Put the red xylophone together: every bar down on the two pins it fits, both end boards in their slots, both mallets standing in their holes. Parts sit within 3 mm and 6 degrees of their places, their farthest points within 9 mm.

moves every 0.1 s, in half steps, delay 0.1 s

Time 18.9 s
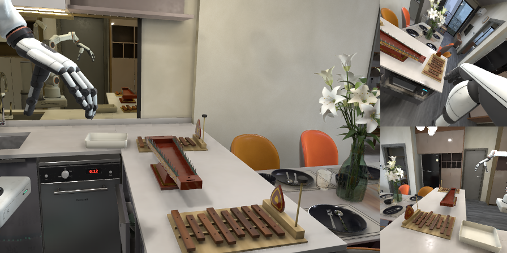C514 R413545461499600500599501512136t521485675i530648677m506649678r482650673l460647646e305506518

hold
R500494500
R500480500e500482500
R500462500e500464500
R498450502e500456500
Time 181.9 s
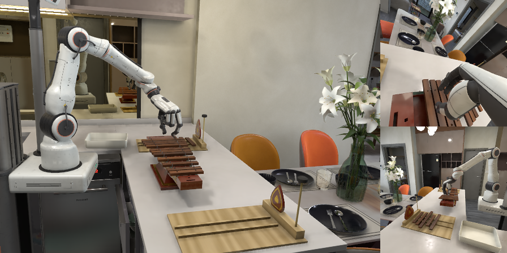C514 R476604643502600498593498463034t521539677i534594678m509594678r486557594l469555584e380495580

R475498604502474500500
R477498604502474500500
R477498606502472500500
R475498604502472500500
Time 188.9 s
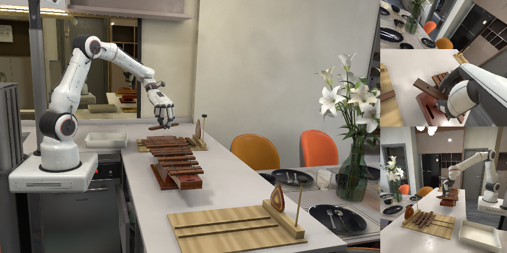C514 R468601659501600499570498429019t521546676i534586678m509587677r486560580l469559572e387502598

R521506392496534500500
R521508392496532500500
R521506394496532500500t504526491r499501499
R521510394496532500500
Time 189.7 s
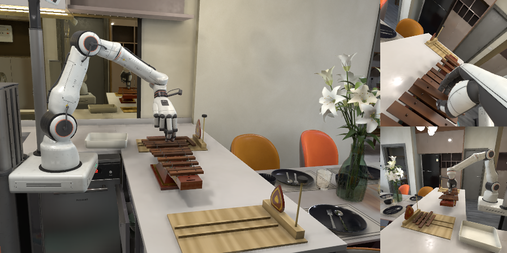C514 R477605617500600498532498405019t521546676i534586678m509587677r485561579l469559572e390499586

hold
hold
R498498498
hold
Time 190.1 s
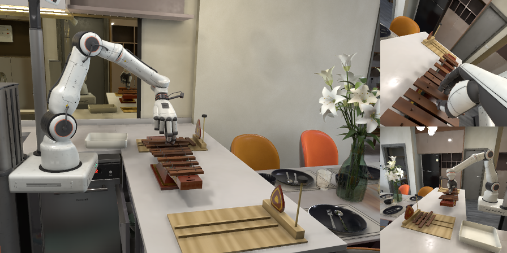C514 R477607615500600496530496405019t521546676i534586678m509587677r485561579l469559572e391499586

hold
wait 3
R498502496504504498500
R499506494506506497500
R499510494
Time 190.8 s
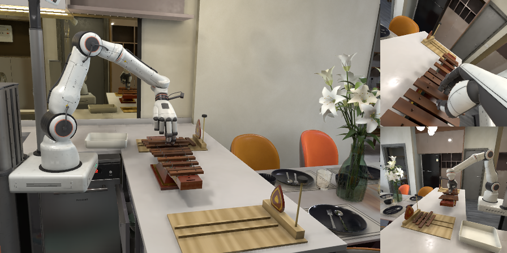C514 R477608615501600497529497404019t521546676i534586678m509587677r485561579l469559572e392499586

R498512496
R498512496
R498510496
Rt504526491m499489496
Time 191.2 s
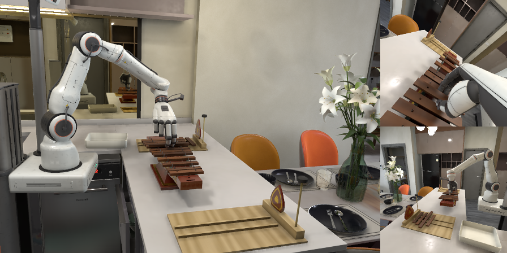C514 R478611614502600499527498404019t521546676i534586678m509587677r485561579l469559572e392499586

R498504498
R498504498500500500500
hold
hold
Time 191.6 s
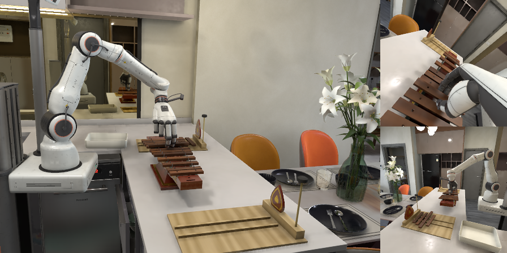C514 R478611614502600499527499404019t521546676i534586678m509587678r485561579l469559572e392499586

R500498498500500500500
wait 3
Rt503516495i498491497m499493497
Rt500503500i500498500m500499500
Rt500499500i500501500m500501500
R498500498t500499500i500502500m500502500
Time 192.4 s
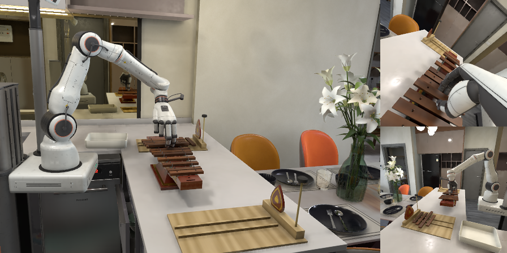C514 R478611614502600499528499404020t521546676i534586678m509587678r485561579l469559572e392499586

Rt500498499
Rt500498500i500502500m500502500
Rt500494500i500505500m500505500r501498503l500498503
Rt501494501m500506500r501499505l500499505
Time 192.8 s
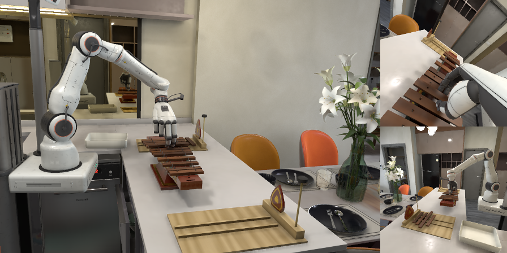C514 R478611614502600499528499404024t521544676i534589678m509590678r485561579l469559572e392499586

Rt501493501m500504500r501496507l501496506
Ri499501500m500501500r500498508l501498507
R498494502t500495501r499500506l501500505
R497480510500496500500m500499500r499500506l501500505
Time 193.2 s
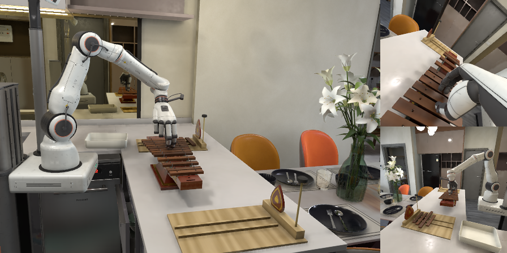C514 R478611614502600499528499404034t522539676i534594678m509595678r487557587l469555579e392499586

R497466530500490500500t499500500r500500503
R494458562500480500500t500503500r500500503
R491462590500474500500r500500502l500500501
R489472603500470498500
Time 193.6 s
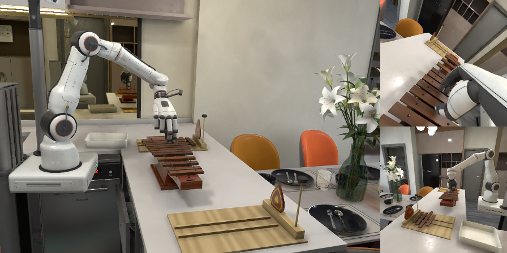C514 R477605621502600500535499406036t521536677i533594678m509594678r486558592l470555584e390499586

R491480604500468500500
R491482604500468500500
R491482604502468500500l501500500
R491484606502466498500
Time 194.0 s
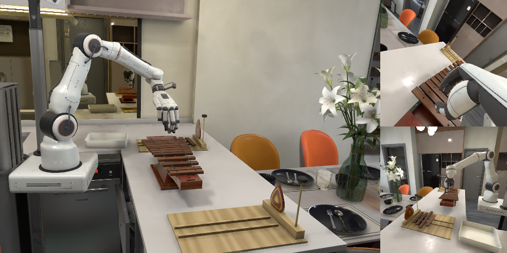C514 R476600644502600498555497417034t521538677i533594678m509594678r486557594l469555584e390501594

R491486606502466498500
R491490606502466500500
R491494604502464500500
R491498604502462500500
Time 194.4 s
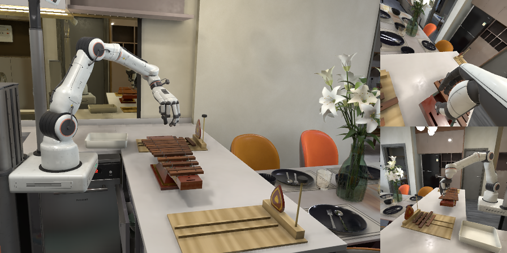C514 R474597665503600499572497431034t521538677i533594678m509594678r486557594l470555584e391505603

R492504600504462498500
R492512594504462498500
R493518590502462500500
R493524584502462500500
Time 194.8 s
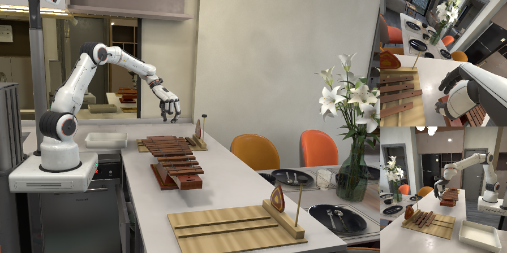C514 R472598690503600499590497456034t521538677i533594678m509594678r486557594l470555584e391510611

R494532576504462498500
R495542566504462498500
R496550558502462498500
R497560552502462498500
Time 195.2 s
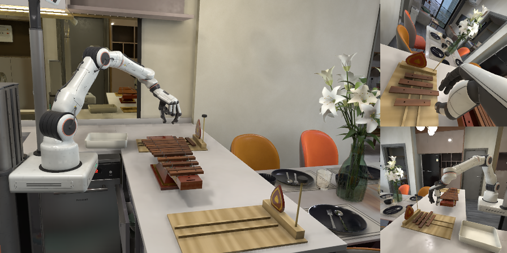C514 R471605707503600499598497482034t521538677i533594678m509594678r486557594l470555584e392515617

R496570542502464498500
R497580528504464500500
R498582518504466500500
R499566508504476498500
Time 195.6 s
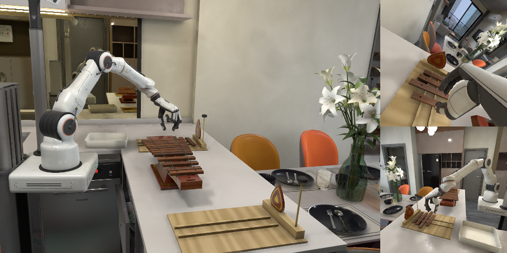C514 R470620717503600499599497510034t521538677i533594678m509594678r486557594l470555584e394519621

R500544502502486498500
R500520496502492500500
hold
hold
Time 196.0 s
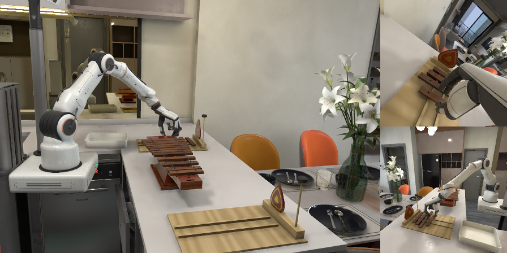C514 R471631718503600500597497523034t521538677i533594678m509594678r486557594l470555584e396520622

hold
hold
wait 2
R498516500
R498530500500500498500
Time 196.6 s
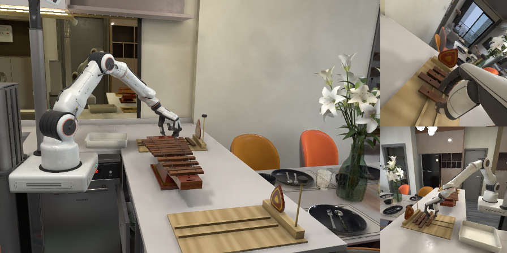C514 R471631718503600501597497523034t521538677i533594678m509594678r486557594l470555584e396520622

R500532500
R498520498
R490506495
R481498492
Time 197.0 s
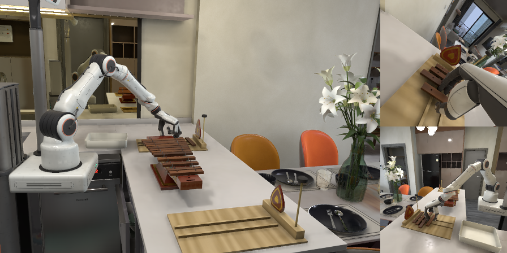C514 R470637718504600500597496523034t521538677i533594678m509594678r486557594l470555584e397523624

R479496494
R484498494
R496500498
R508502501
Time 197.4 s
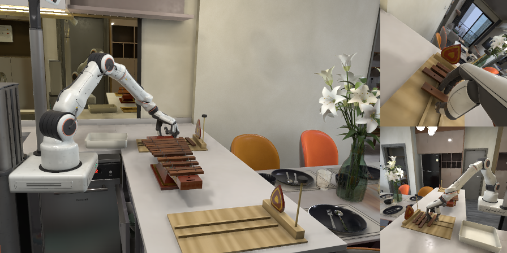C514 R467637717504600501597496523034t521538677i533594678m509594678r486557594l470555584e395521623

R510506501
R502510498
R498504498
hold
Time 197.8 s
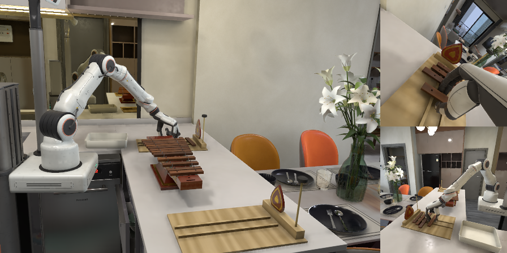C514 R469639718504600500597496523034t521538677i533594678m509594678r486557594l470555584e396522624

hold
Rt500507499i500494500m500495500
Ri500490500m500490500
Rt500506500i500495500m500495500
Rt500503500i500495500m500495500
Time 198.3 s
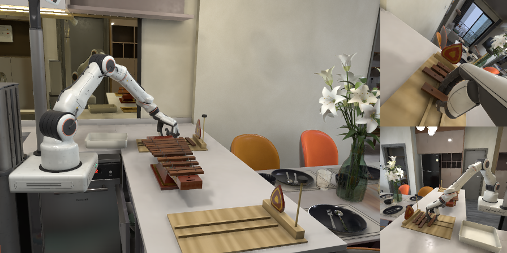C514 R469639718504600501597496523023t522543676i534587678m509588678r486557594l470555584e396522624

Rt500505499i500497499m500498499r500500499
Rt501515495i499492497m499493497r500500496l500501497
Rt502526491i498488495m499489494l501500496
Rr500500496l501501496
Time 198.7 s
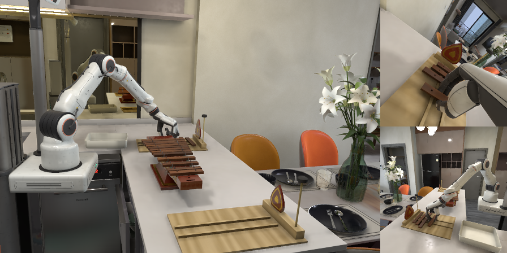C514 R468639718504600501597496523020t521545676i534586678m509586678r486557592l470556583e396522624

R498486496t503526491i498487496m500488495r500500496l501501496
R498464496r500500496
R501436490500502500500r500501496l500501497
R502412478500506500500r500501496l500501497
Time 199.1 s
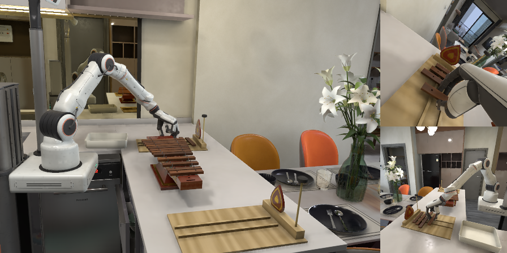C514 R469634717504600501597496523019t522546676i534586678m509587677r486557587l470557578e395521623

R504400462500510500500
R506404446500514502500r500501496l500501497
R511416431500518502500
R515428415500520502500
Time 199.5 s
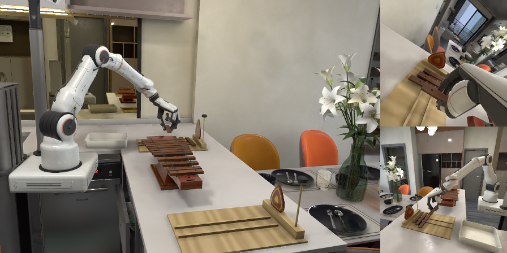C514 R470614709504600501599496515019t522546676i534586678m509587677r486559582l469558574e392512614

R514442405498524502500r499502498l500501498
R516454399498526502500
R517466397498528502500
R517476391498528502500
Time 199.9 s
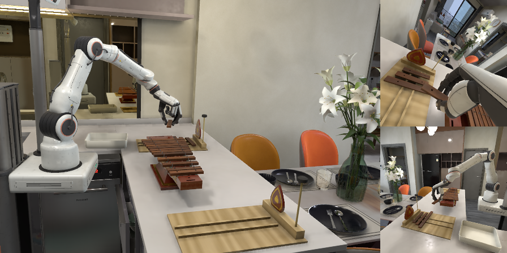C514 R473602689503600501600497497019t522546676i534586678m509587677r486560580l469559572e388504601

R517482389498528500500
R520488387498530500500
R520494387498530502500
R517500389496530502500
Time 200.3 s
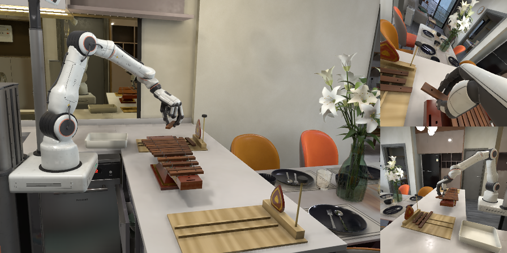C514 R477599666503600501597497476019t522546676i534586678m509587677r486560580l469559572e385499591

R517502389496530500500
R519504389498530500500
R520504387498528500500
R518506387496528502500
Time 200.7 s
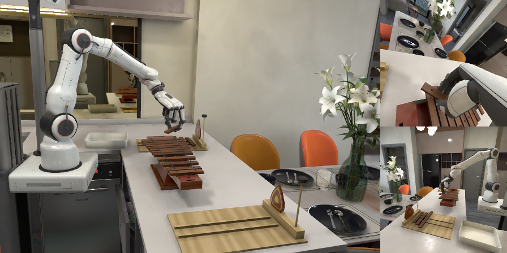C514 R481600642502600500590498456019t522546676i534586678m509587677r486560580l469559572e383496583

R517504389496530500500
R520504387498530500500
R518504387498530500500
R518506387496530500500
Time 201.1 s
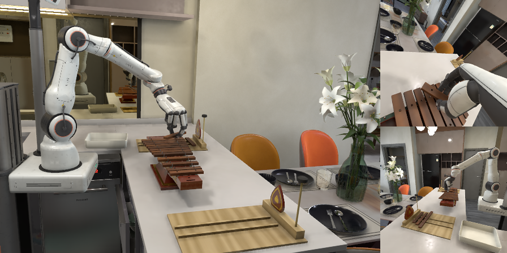C514 R485601619502600500578498438019t522546676i534586678m509587677r486560580l469559572e381495577

R518506387496530500500
R519504389498530500500
R520504387498530500500
R518506387496530500500
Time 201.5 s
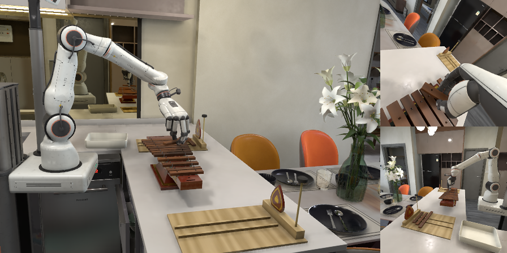C514 R489602598501600499565498424019t522546676i534586678m509587677r486560580l469559572e381494573

R518506387496530500500
R520506387496528500500
R519508389496528500500
R517510391496530500500
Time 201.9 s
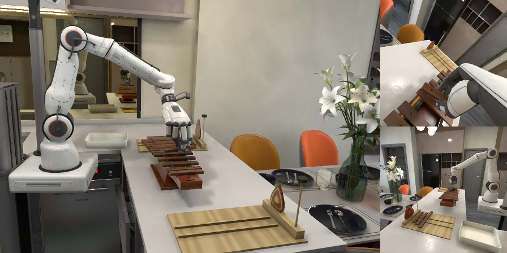C514 R493603575501600499548498412019t522546676i534586678m509587677r486560580l469559572e383495571

R513514409496524498500
R511522435496516498500
R504520464496510500500
R501510486
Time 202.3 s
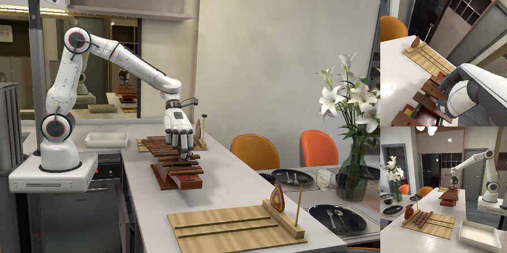C514 R496607555501600498531497405019t522546676i534586678m509587677r486560580l469559572e389496569

R498502496
hold
hold
hold
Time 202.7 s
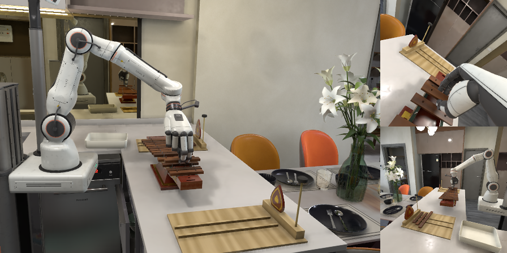C514 R496608554501600496530496405019t522546676i534586678m509587677r486560580l469559572e390496569

hold
R498498500
hold
R498498500
Rt504525491i497486495r500501499
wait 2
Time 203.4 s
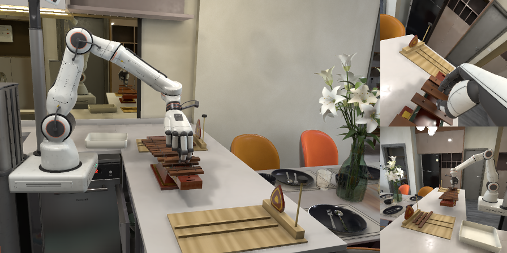C514 R496608554501600496530496405019t522546676i534586678m509587677r486561580l469559572e390496569

hold
hold
hold
R500502498504500500500
R500508498506500501500
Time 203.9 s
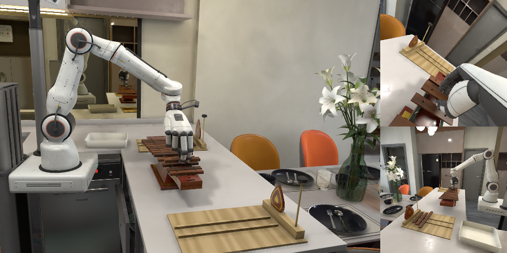C514 R496608554501600496530496405019t522546676i534586678m509586677r486561579l469560572e390496569

R498512498
R498512498
R498510498
R498508498
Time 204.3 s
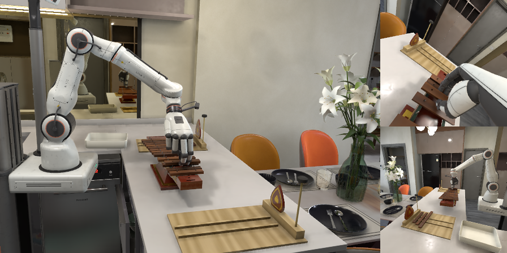C514 R496610554500600499530499405019t522546676i534586678m509586677r486561579l469560572e391497569

R498504500
R498504500
hold
hold
R498504500500500500500
hold
hold
R498498500
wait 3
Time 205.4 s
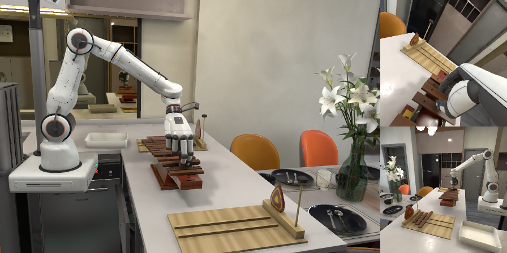C514 R496611554500600499530499405019t522546676i534586678m509586677r486561579l469560572e392497569

Rt501515495i499492497m499493497
Rt500503500i500499500m500499500
Rt500499500i500501500m500501500
Rt500499500i500501500m500501500
Rt500498500i500502500m500502500
Rt500498500i500502500m500502500
Rt500495500i500506500m500506500r500498503l501498503
